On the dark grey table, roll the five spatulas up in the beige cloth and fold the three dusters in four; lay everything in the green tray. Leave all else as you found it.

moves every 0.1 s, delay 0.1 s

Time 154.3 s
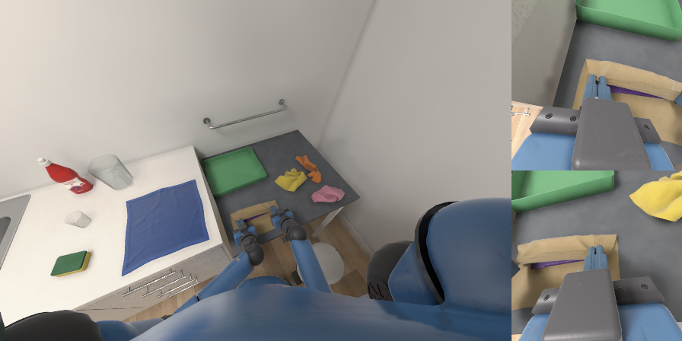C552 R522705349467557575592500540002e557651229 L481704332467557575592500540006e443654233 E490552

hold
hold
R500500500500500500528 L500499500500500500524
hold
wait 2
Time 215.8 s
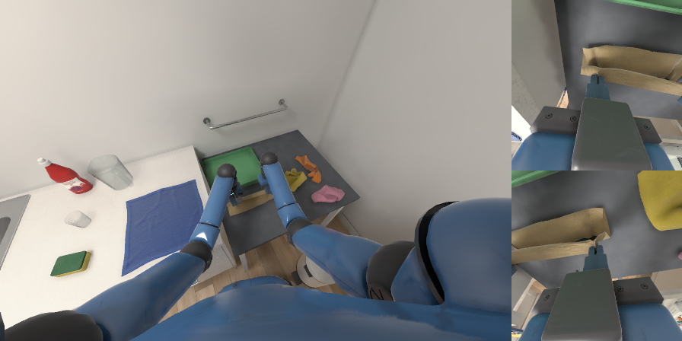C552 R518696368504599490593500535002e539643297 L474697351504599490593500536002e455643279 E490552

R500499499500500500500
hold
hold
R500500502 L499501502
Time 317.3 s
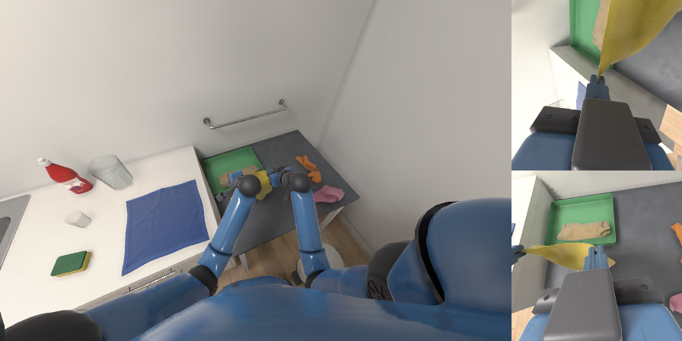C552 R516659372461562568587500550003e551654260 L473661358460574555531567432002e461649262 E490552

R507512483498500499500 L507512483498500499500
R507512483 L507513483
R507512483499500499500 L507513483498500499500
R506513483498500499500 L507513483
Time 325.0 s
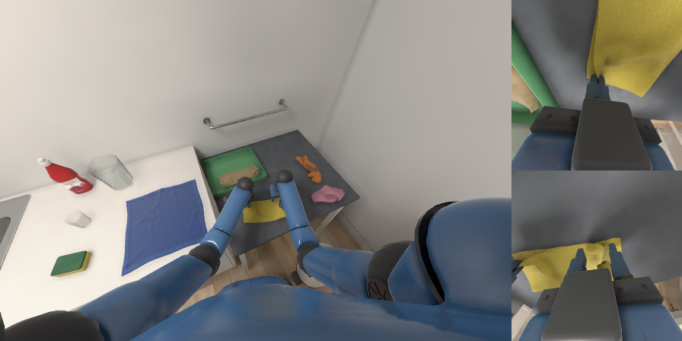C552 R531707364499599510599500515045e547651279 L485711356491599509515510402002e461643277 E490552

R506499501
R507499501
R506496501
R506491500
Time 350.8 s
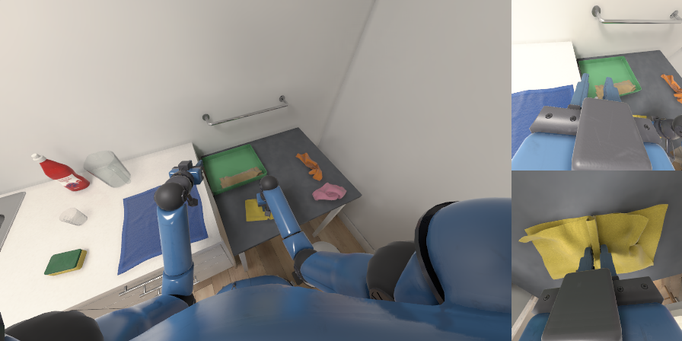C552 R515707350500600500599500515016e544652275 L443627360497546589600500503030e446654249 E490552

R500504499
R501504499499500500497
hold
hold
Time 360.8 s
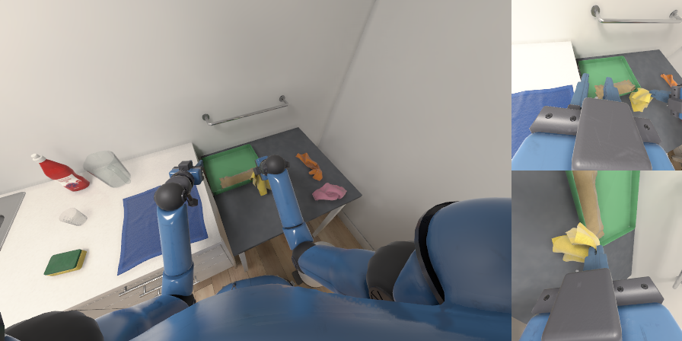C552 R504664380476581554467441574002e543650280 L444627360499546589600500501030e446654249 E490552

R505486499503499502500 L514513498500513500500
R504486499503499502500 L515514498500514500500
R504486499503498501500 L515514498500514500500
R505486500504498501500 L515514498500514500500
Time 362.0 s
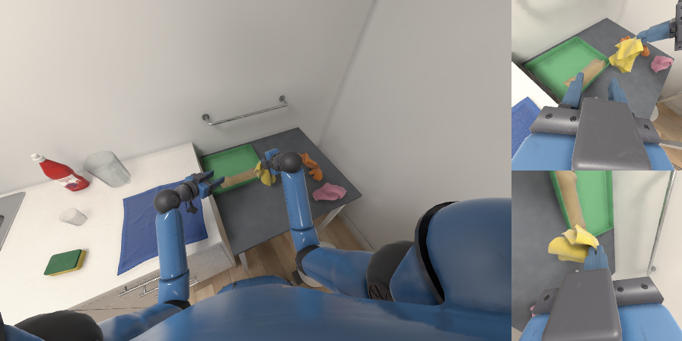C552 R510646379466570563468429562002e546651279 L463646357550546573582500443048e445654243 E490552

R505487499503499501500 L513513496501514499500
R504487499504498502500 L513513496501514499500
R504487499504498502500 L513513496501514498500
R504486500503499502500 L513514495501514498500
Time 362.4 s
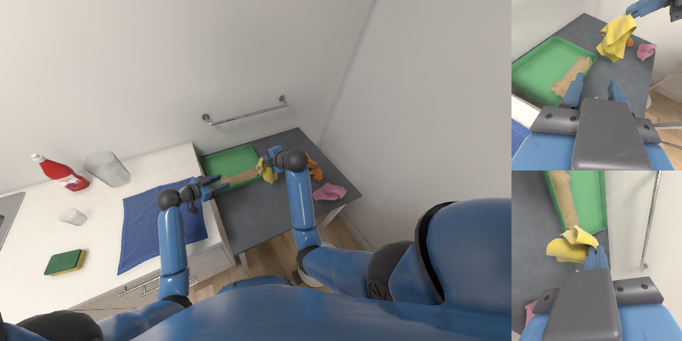C552 R512640379464566566468425558002e547651279 L469652356566543561568500427048e444654246 E490552

R504486500503499501500 L512513496501513499500
R504489499503499501500 L510511496501510499500
R503493499 L507508497501508499500
R501496500501500501500 L504503498
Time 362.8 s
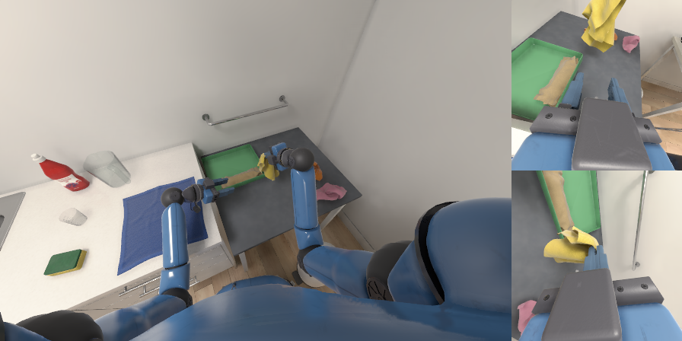C552 R514635379461562568469422554002e548651280 L474658354577541548553500415048e443654249 E490552

R500498500
hold
hold
hold
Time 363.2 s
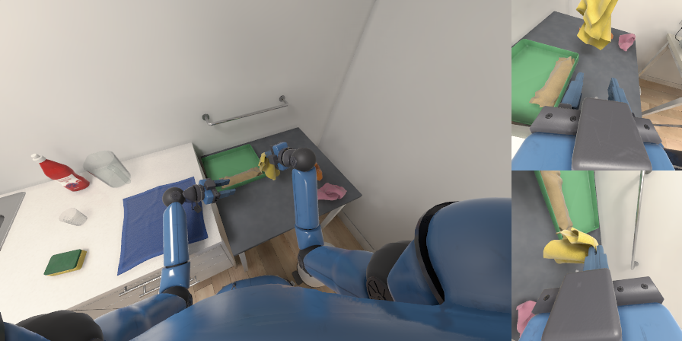C552 R515634379461561569470421553002e548651280 L475659353579540546550500413048e443653250 E490552

hold
hold
hold
hold
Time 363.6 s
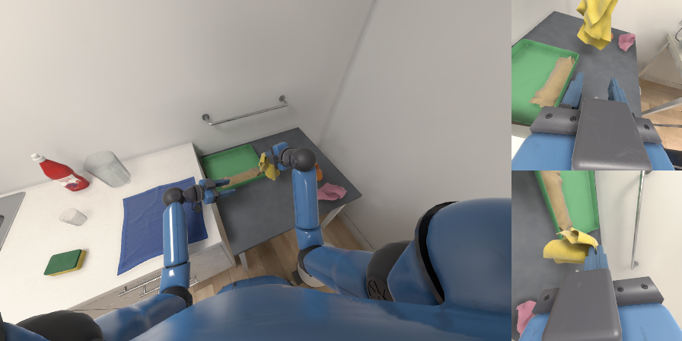C552 R514634379461561569470421553002e548651280 L475659353579540546550500413048e443653250 E490552

hold
L500500500
hold
hold
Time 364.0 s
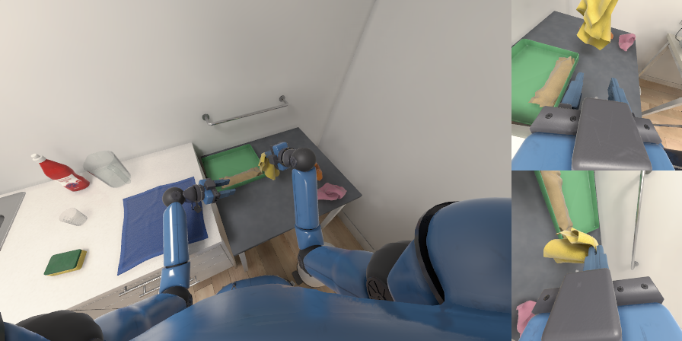C552 R514634379461561569470421553002e548651280 L475659353579540546550500414048e443653250 E490552

hold
L504499503500500500518
L509499506
L514499510501499499500
L517498513501498499500
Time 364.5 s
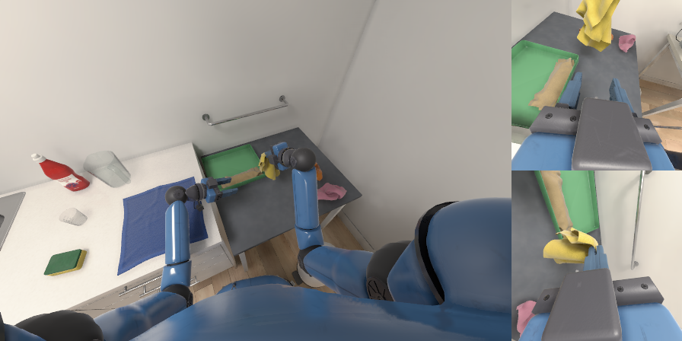C552 R515634379461561569470421553002e548651280 L478658355579540546550500414061e443653251 E490552

L519498513501498499500
L519497513501498498500
L519498513501498498500
L519498514501498499500
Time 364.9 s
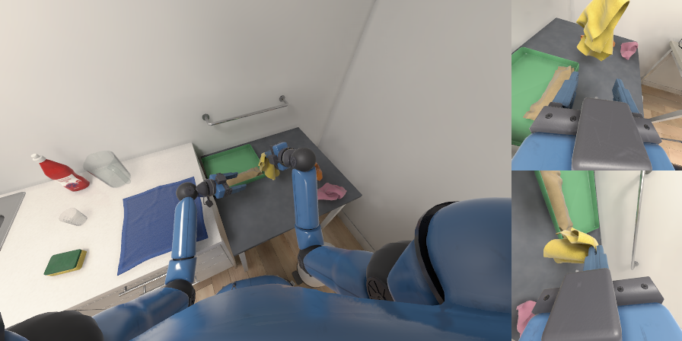C552 R514634379461561569470421553002e548651280 L486658361579537549553500415066e444653254 E490552

L519497514501498499500
L518497513501499499500
L514498510501499499500
L510499507501499499500
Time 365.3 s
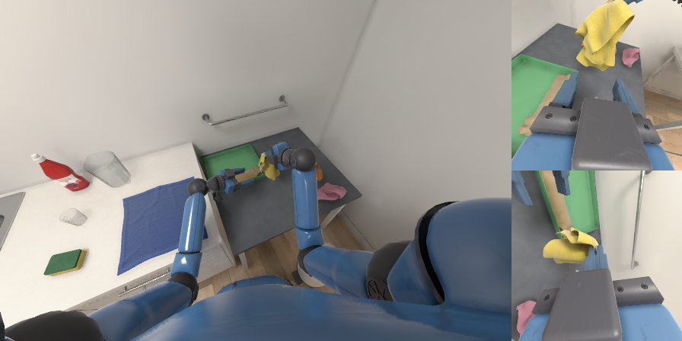C552 R514634379461561569470421553002e548651280 L494657367578536551555500416066e446652258 E490552

L505499503
hold
hold
L500500500
hold
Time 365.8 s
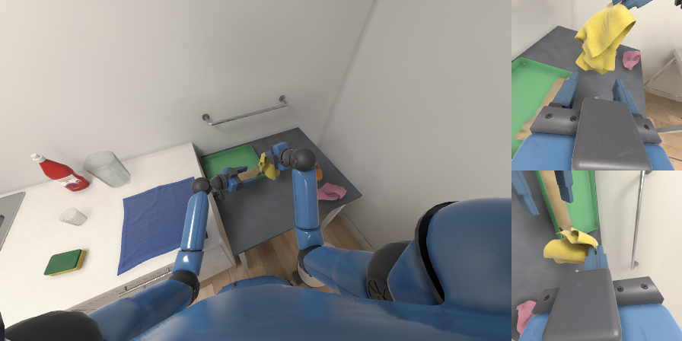C552 R514634379461561569470421553002e548651280 L496656369578535552555500417066e447651260 E490552

L500500500
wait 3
L501500499501497499466
L503501497501493499500
L505501495501490498500
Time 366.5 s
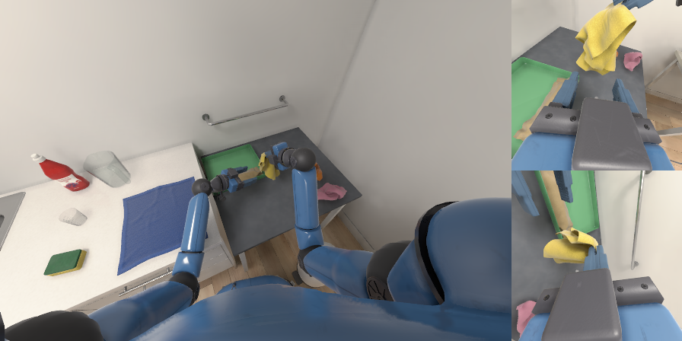C552 R514634379461561569470421553002e548651279 L496657368577534555558500419066e447652259 E490552

L506500494503487498500
L507501493503486498500
L507501492503485497500
L506501493503485497500
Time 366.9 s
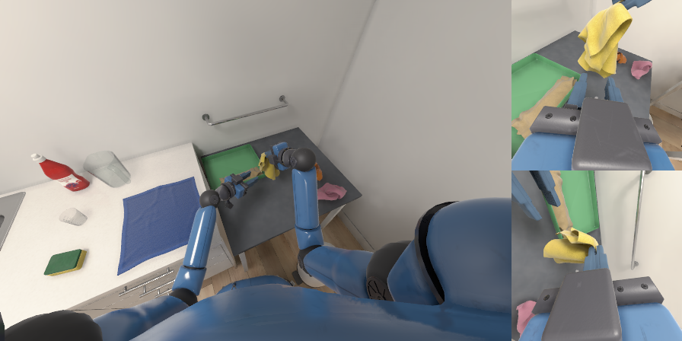C552 R514634379461561569470421553002e548651280 L499657366565530570573501431032e448654249 E490552

L505502493503486498500
L505501493503486498500
L506502494502486497500
L506501499503487498500
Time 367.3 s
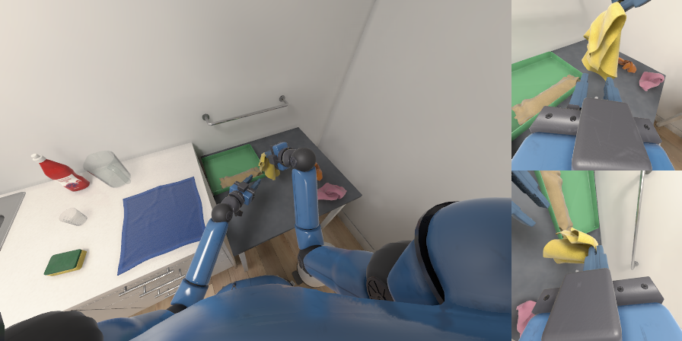C552 R514634379461561569470421553002e548651280 L502658363549524584586501449032e447654239 E490552

L506501505503487499500
L506501509503487499500
L506501510503487499500
L505502510502487499500
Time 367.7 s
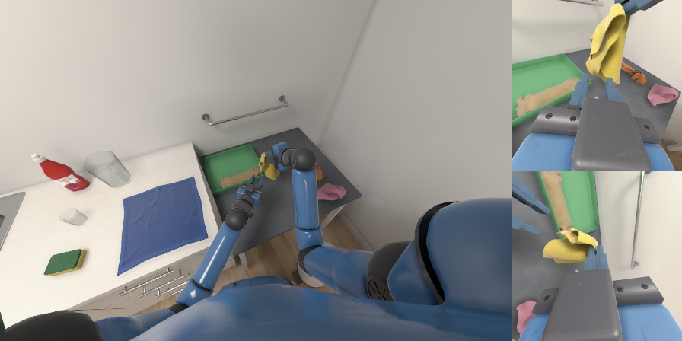C552 R514634379461561569470421553002e548651280 L505659365532519593594501467032e448654240 E490552

L505501510503486499500
L505501508503487499500
L504500506502490499500
L502500504502493499500
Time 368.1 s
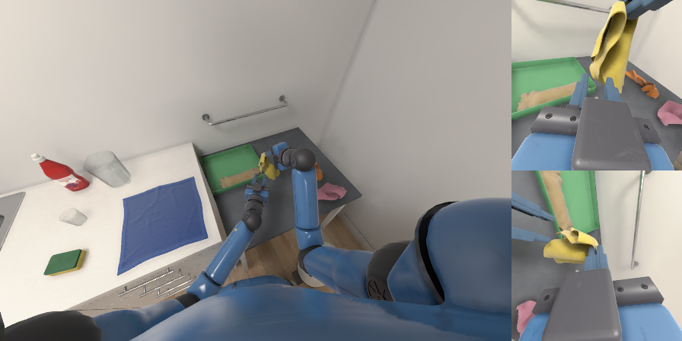C552 R514634379461561569470421553002e548651280 L507659369514515598599500485032e452654245 E490552

L501500502
hold
hold
L500500502500500500494
L501501506
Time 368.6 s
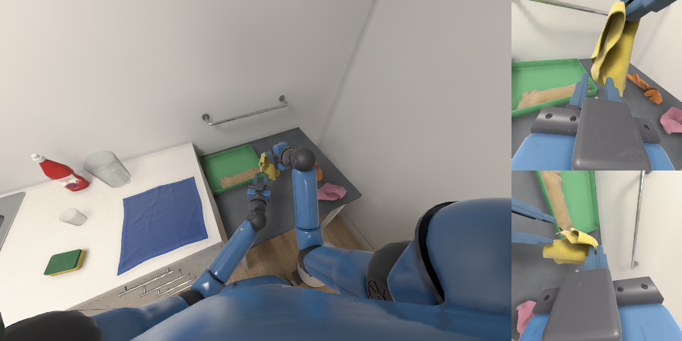C552 R514634379461561569470421553002e548651280 L508659370510514599599500490032e454653247 E490552

L502501510
L502501512
L501502513
L501502512499500501500
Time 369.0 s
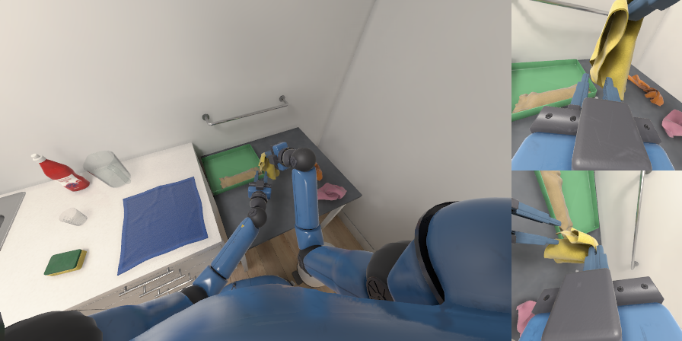C552 R514634379461561569470421553002e548651280 L508660374510513599599500490026e456653251 E490552

L502501509
L502501507
hold
hold
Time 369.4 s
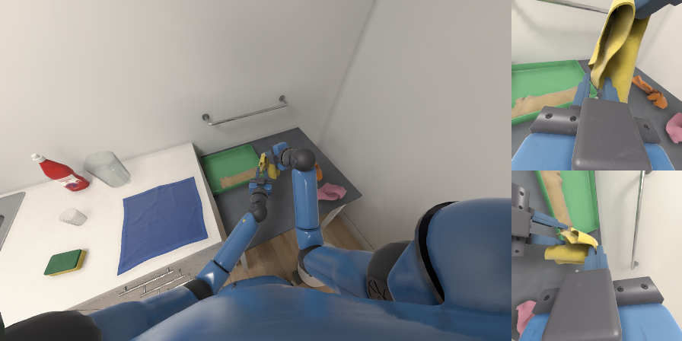C552 R514634379461561569470421553002e548651280 L509661378510514598599500490026e458652254 E490552

hold
hold
hold
L500499500500500500497
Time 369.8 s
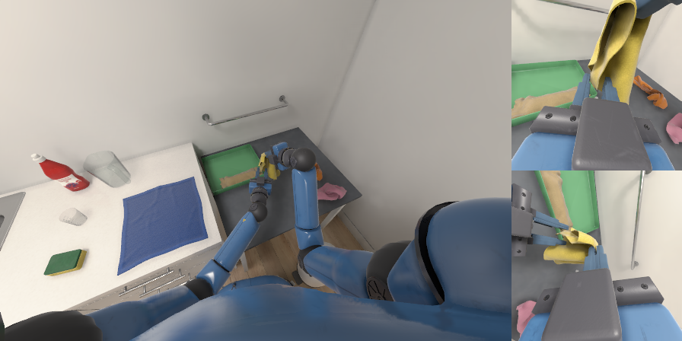C552 R514634379461561569470421553002e548651280 L509661378510514598599500490026e458652254 E490552

hold
hold
L500500500500500500497
hold
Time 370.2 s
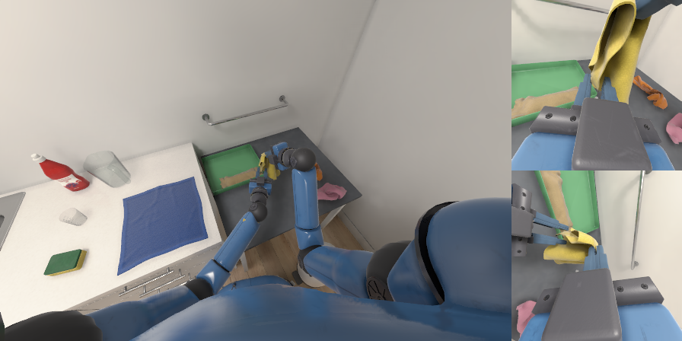C552 R514634379461561569470421553002e548651280 L509661378510514598599501490023e458652254 E490552

L500500500500500500497
hold
L500500500500500500497
hold
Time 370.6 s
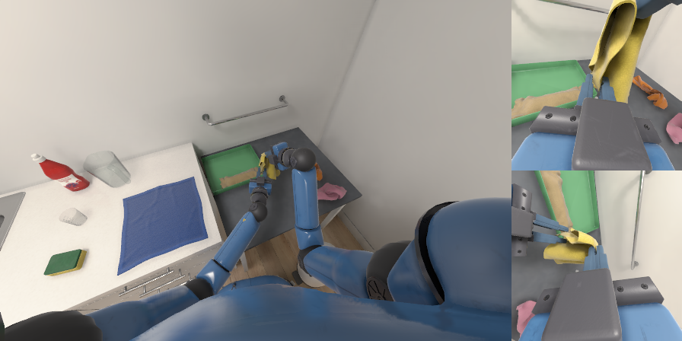C552 R514634379461561569470421553002e548651280 L509661378510514598599500490017e458652254 E490552

L500499499500500500497
hold
L500500500500500500497
hold
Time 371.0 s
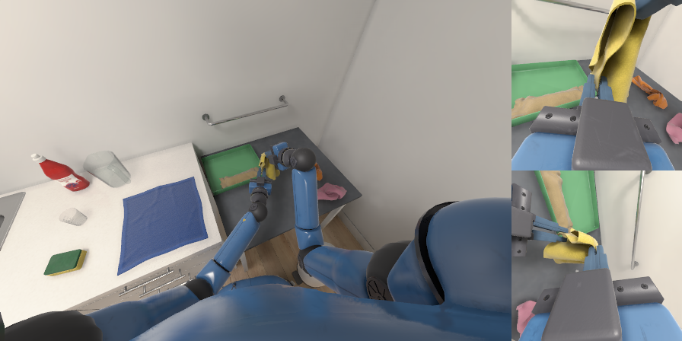C552 R514634379461561569470421553002e548651280 L509661378510515598599501490011e458652254 E490552

L500500500500500500497
hold
hold
L500499500500500500507
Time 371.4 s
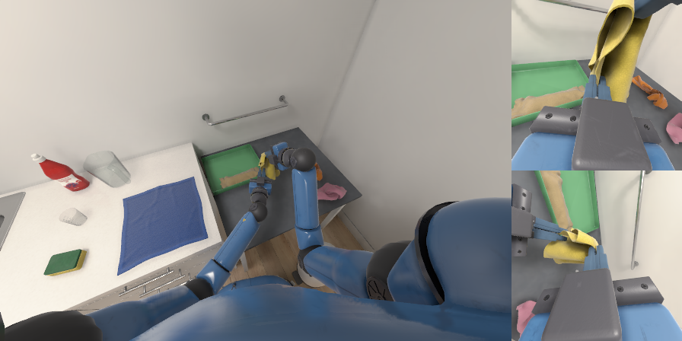C552 R514634379461561569470421553003e548651280 L509661378510515598599501490006e458652254 E490552

hold
hold
hold
hold
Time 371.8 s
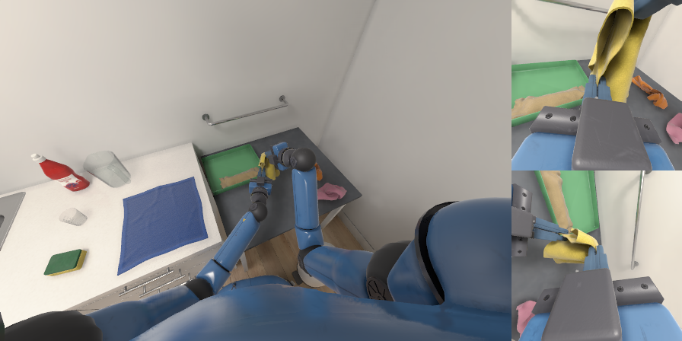C552 R514634379461561569470421553003e548651280 L509661378510515598599501490006e458652254 E490552

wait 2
L498499497
L496498494
L494496491
L492495488
L491494487
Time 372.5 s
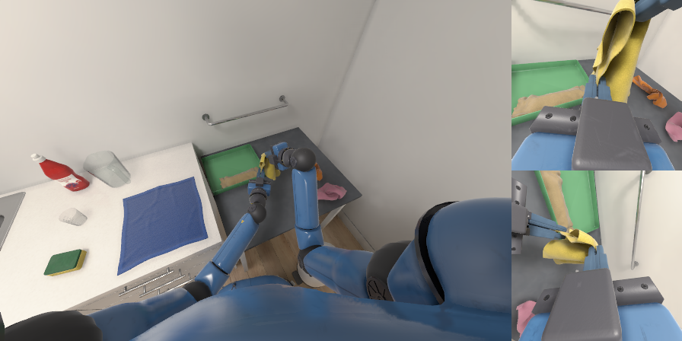C552 R514634379461561569470421553002e548651280 L507660376510515598599501490006e457652252 E490552

L491494488
L491495489
L491496489
L493496490
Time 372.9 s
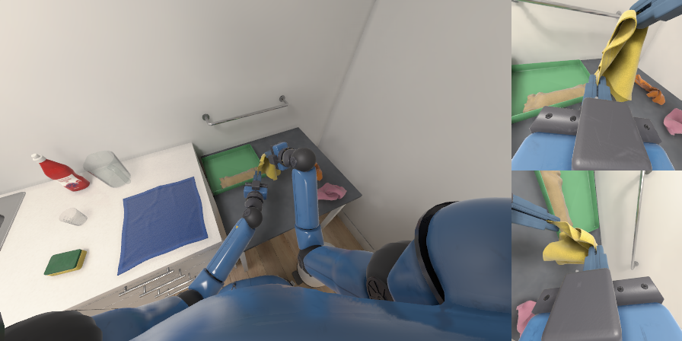C552 R514634379461561569470421553003e548651280 L504658371510515598599501490006e453654247 E490552

L495497493
L497498497
L499499499
hold
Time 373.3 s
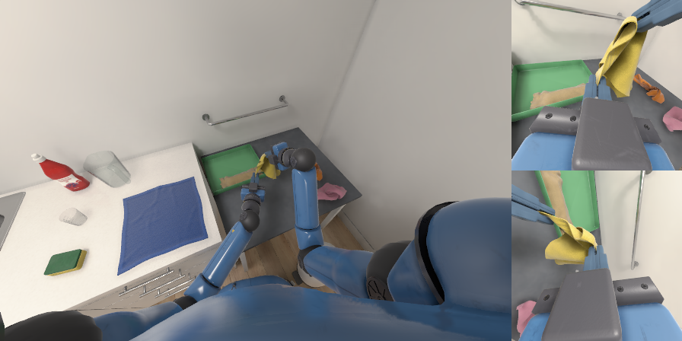C552 R514634379461561569470421553003e548651280 L501656368510515598599501490006e451654244 E490552

hold
hold
hold
hold
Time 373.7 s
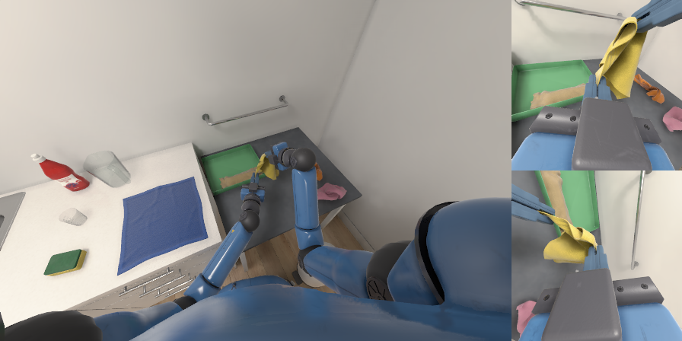C552 R514634379461561569470421553003e548651280 L501656368510515598599501490006e451654244 E490552

hold
hold
hold
hold
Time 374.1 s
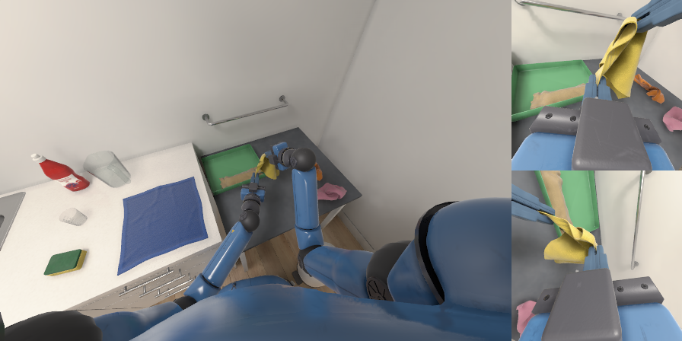C552 R514634379461561569470421553003e548651280 L501656368510515598599501490006e451654244 E490552

hold
R500500498498500502500 L500498499500502503500
R501502497496500505500 L500495499500505506500
R502503495495501509500 L501491498499507509500
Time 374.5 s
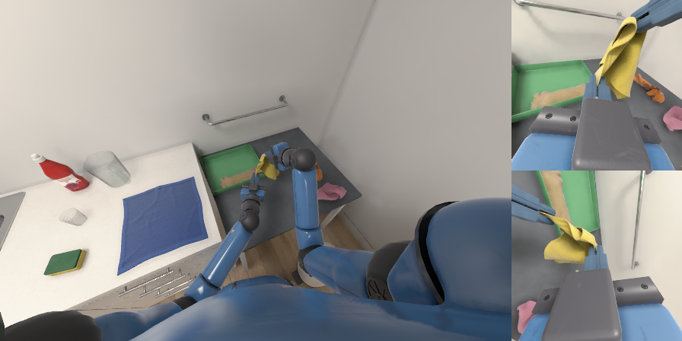C552 R514634378460562568471421554003e548651280 L501656368511515598599502489006e451654244 E490552

R502505494493501511500 L502489498499508513500
R502505493492501512500 L502488498499509514500
R502505493492501512500 L501488498499509514500
R501505493492501512500 L501488498499509514500
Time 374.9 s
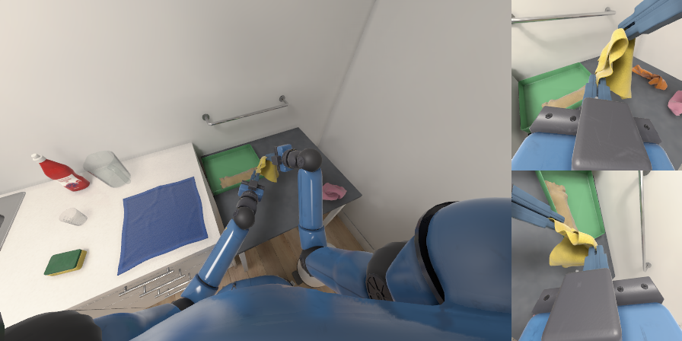C552 R515636376451561562484424562002e550651279 L502652367520519596595519477006e450654243 E490552

R501505493491501512500 L501488498499509514500
R502505493491501512500 L502488498499510514500
R502504493492501512500 L502488497499510515500
R502504494492501512500 L501488497499509515500
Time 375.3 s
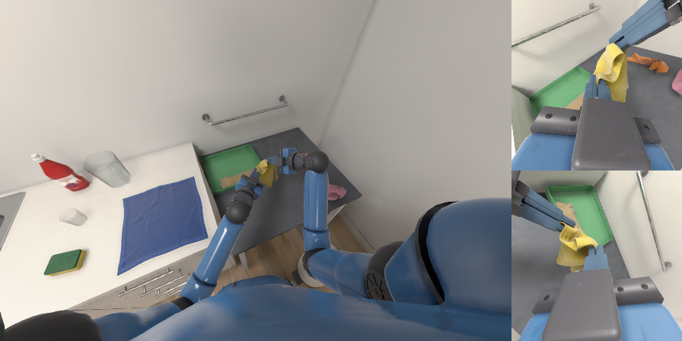C552 R516638373441559555498431572002e552652277 L502647366529526592585538463006e450654244 E490552

R502504494492501513500 L501489497499509514497
R502504493492501512500 L501489497499509514500
R502504493492501512500 L501488498499509514500
R502504493492501512500 L501488498498509514507
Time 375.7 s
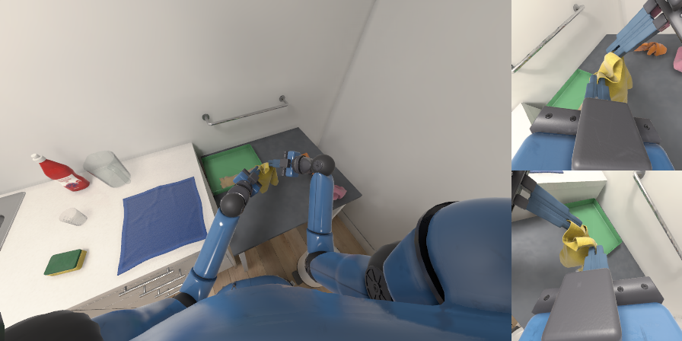C552 R517640370431553550512441580002e553652274 L503642365535534587569554452002e451654247 E490552

R503504494492502512500 L500489497499509514500
R502504494491502512500 L500489497499509514500
R502504493492501512500 L500488498499510514500
R502504494492501512500 L500489498498509514500
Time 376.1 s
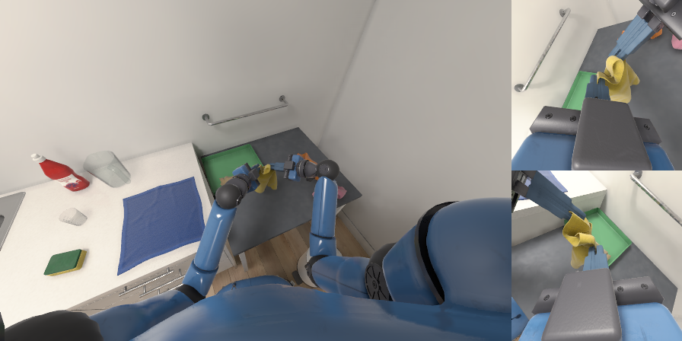C552 R518642367423545545524455586002e554653271 L503636363538543582548566443002e453653253 E490552

R502503494492501512500 L500489497498509514500
R503503494492501512500 L500489497499509514500
R503504494492501512500 L500489497499509514500
R502503494492501512500 L500489497499509514500
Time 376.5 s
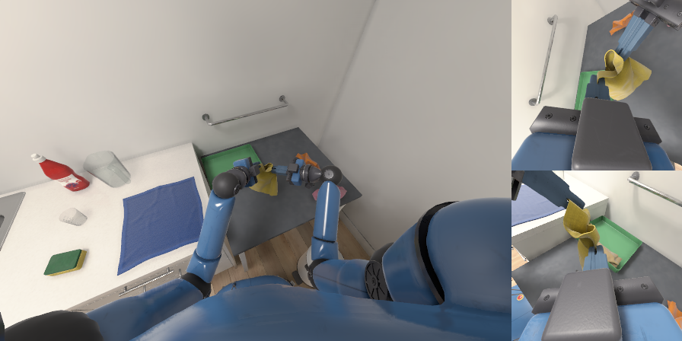C552 R519644365416536541532471590002e554654268 L503632362539553575525573436002e456650261 E490552

R502503493492501512500 L499488498499509514500
R503504493492501512500 L499488498499509514500
R503503494492501512500 L499489497498509514500
R502502496493501509500 L499491498499507511500
